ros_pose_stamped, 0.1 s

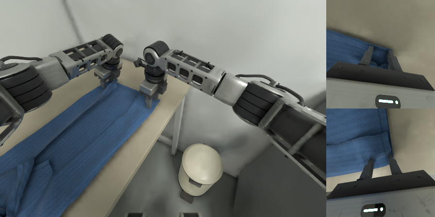R 523 44 451, 7 12 -99, 87 -49 0, 41. L 644 257 454, 22 40 -89, 88 -48 0, 41. Base. Head 0 48. Camera 118 0 857, 67 0 -74, 0 -100 0
right_pose: {position: {x: 0.5227, y: 0.0436, z: 0.4514}, orientation: {x: -0.862, y: -0.502, z: -0.059, w: 0.036}}
right_gripper: {position: 0.0411}
left_pose: {position: {x: 0.6439, y: 0.2573, z: 0.4539}, orientation: {x: -0.836, y: -0.497, z: -0.199, w: 0.119}}
left_gripper: {position: 0.0411}
base: {forward: 0.0000, left: 0.0000, turn_left: 0.000}
head: {pan: 0.000, tilt: 0.839}

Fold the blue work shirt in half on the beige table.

right_pose: {position: {x: 0.5226, y: 0.0435, z: 0.4475}, orientation: {x: -0.862, y: -0.502, z: -0.059, w: 0.036}}
left_pose: {position: {x: 0.6438, y: 0.2573, z: 0.4487}, orientation: {x: -0.836, y: -0.497, z: -0.199, w: 0.118}}
base: {forward: 0.0001, left: 0.0000, turn_left: 0.000}
